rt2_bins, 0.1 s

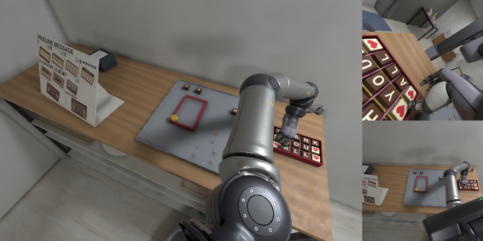R 68 -578 853, 7 7 -100, -36 93 4, 26, tips 12 12 105, 13 65 106, 6 37 58, -9 34 52. Base. Head -46 52. Camera 102 -58 1428, 43 -44 -78, -72 -70 0

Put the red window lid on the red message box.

0 128 128 131 128 128 128 167 128 128 128 128 128 128 127 128 129 128 128 128 128 128 128 128 128
